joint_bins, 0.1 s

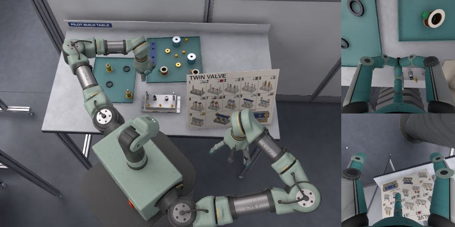R joints 104 37 -78 127 -111 124 140, 356 -140 289, 0 0 -100, 0 100 0, 142, tips 0 -82 147, 71 41 147, -71 41 147. L joints 100 83 -110 114 -123 97 -8, 366 462 104, 0 0 -100, 99 -17 0, 6, tips 0 12 132, 9 -5 133, -9 -5 133. Torso joints 442. Base. Camera -85 -329 1436, 28 36 -89, 77 -64 -2

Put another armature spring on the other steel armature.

128 128 128 128 128 128 128 255 128 128 128 128 128 128 128 128 128 124 118 131 134 127 128 151 0 128 128 128 128 128 128 128 128 128 128 128 128 128
